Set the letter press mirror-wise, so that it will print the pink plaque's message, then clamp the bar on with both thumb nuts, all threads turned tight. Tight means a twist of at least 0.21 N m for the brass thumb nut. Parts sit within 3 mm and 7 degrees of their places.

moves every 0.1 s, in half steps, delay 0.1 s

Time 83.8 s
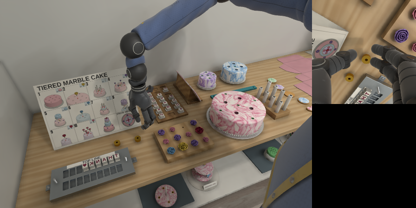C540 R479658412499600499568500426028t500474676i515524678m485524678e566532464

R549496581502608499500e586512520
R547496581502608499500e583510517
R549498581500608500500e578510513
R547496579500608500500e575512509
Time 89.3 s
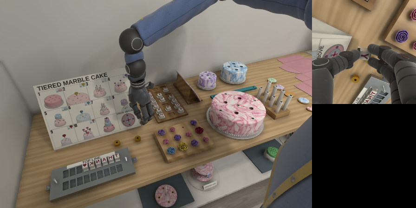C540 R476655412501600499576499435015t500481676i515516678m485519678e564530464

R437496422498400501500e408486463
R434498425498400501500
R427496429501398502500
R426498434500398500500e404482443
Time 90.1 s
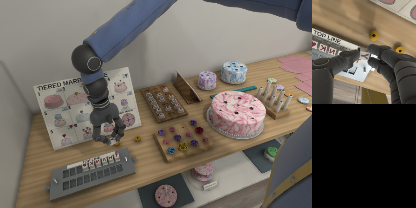C540 R445655382502600501570498571015t500481676i515516678m485519678e523522443

R423496437500398500500
R420496436501398502500e421470418
R423500437501398502500
R425506438501402502500
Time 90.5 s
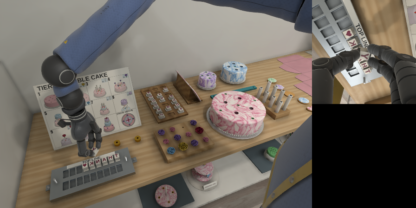C540 R429656369501600502503498600015t500481676i515516678m485519678e506516426

R437520447501428502500
R451536459501456502500
R471542476498480501500
R488536489501494502500
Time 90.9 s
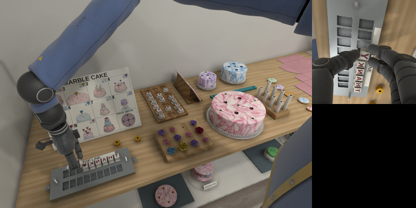C540 R416661359500600502457498590015t500481676i515516678m485519678e493515410

R499518496501500502500
Rt500503499i500499499m500495498
R501498497
hold
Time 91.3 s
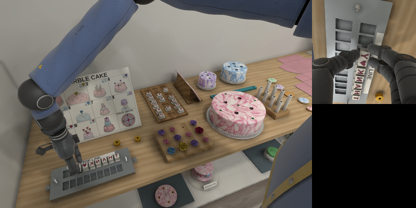C540 R415665358500600502456498590015t500480676i515516678m485519678e491519408

hold
hold
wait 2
R503498497
hold
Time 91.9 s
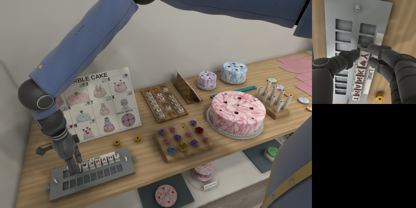C540 R415665358500600502456498590015t500480676i515516678m485519678e491519408

hold
R501498497
hold
R501498497500498500500
R499500498499492498500
R497502499501488496500
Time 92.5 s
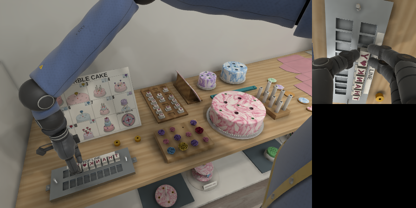C540 R415666358500600502455498589015t500480676i515516678m485519678e491519409

R499506498501492496500
R499508496
R501510496
R501508497
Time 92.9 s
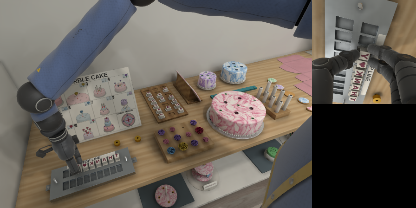C540 R415667358502600502451499587015t500480676i515516678m485519678e490520407

hold
hold
hold
hold
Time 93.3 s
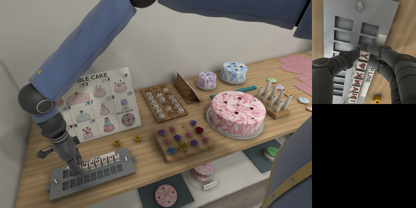C540 R415669359502600502451499587015t500480676i515516678m485519678e490521406

Rt500503499i500499500m500496499
Rt500501500i500499500m500499500
Rt500499500i500501500m500501500
Rt500498500i500502500m500502500
Rt500497500i500504500m500503500
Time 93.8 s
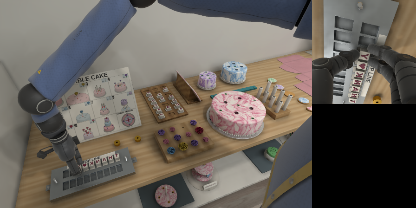C540 R415668358502600502451499587016t500479677i515517678m485520679e490521406

Rt500496500i500505500m500504500
Ri500505500
hold
hold
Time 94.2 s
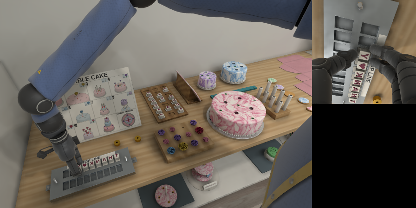C540 R415668358502600502451499587025t500475677i515521678m485523679e490521406

Ri500501500
R501496497i500501500
R501482497
R504466501500502500500
R516448510500512500500
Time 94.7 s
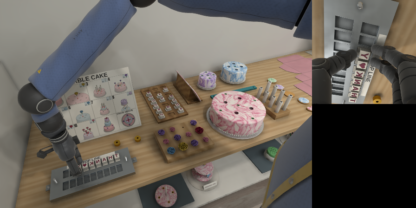C540 R415667359502600502451499587027t500475677i515524678m485524679e490520407

R531440524500528500500
R550450543500558500500
R565466557500586500500
R575486564500600500500
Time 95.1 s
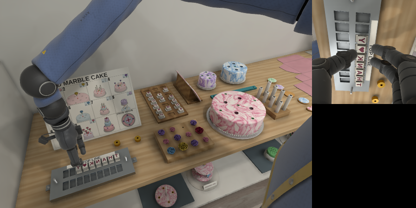C540 R421656364502600502472499596027t500475677i515524678m485524679e497514416

R579494567499604498500
R576498566499602498500e582530583
R576498566500602500500e587526579
R575498564500602500500
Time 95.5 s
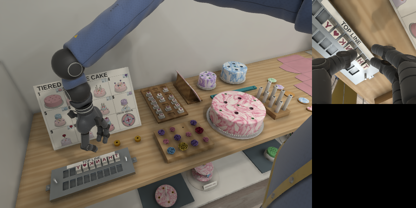C540 R437655379502600499545500589027t500475677i515524678m485524679e515520435

R578500565500602500500
R578498565500602500500
R578498565501602497500
R575498564501602497500
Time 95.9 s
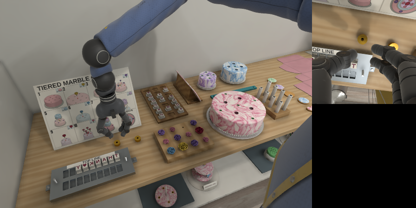C540 R454655393500600498594501534027t500475677i515524678m485524679e535526451

R575498564502602499500e593514546
R575496564500602500500
R575496564500600500500
R576498566499600498500
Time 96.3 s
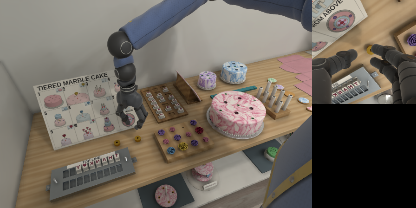C540 R470655408499600499592500461027t500475677i515524678m485524679e556529461

R576500566501602497500e595514528
R576498566501602497500e598508525
R575496564501602497500e597506521
R578498565499604498500e598510517
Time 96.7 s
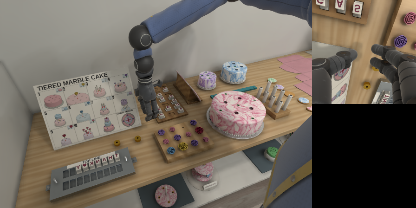C540 R486655422499600500541500409027t500475677i515524678m485524679e578532468

R576498566500602500500e599512512
R576496566502602499500e600508510
R576496566501602497500e594508505
R576498566499602498500e593508501
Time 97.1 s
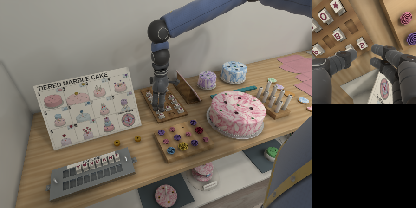C540 R502655437499600500467500406027t500475677i515524678m485524679e599533471

R574502564499598498500e588506499
R569514557499578498500e577510496
R558526550500556500500e561512495
R538536534502530499500
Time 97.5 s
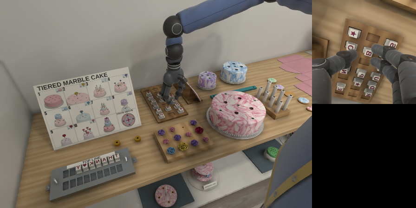C540 R518656451500600500415500448027t500475677i515524678m485524679e618535470

R522538516
R504522501
hold
hold
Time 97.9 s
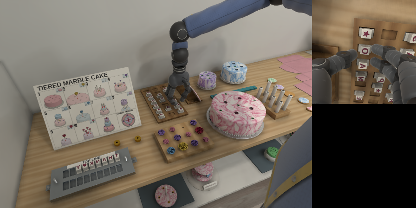C540 R524664456501600500408501460027t500475677i515524678m485524679e622537470

hold
R501496497
hold
hold
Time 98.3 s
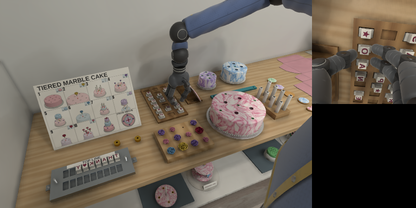C540 R524664456501600500408501460027t500475677i515524678m485524679e622537470

hold
hold
R499496496
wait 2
R499496498
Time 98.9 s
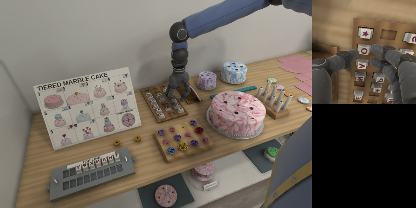C540 R523664456501600500408501460027t500475677i515524678m485524679e622537470

hold
R501502497
R501510496
R501518496
R501520496
R501518497
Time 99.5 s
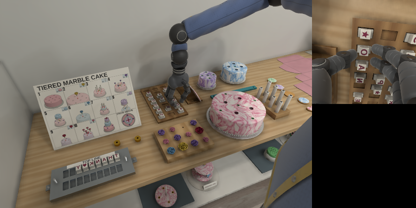C540 R523666456501600500409501460027t500475677i515524678m485524679e621538470

R501512497
R501504497
hold
hold
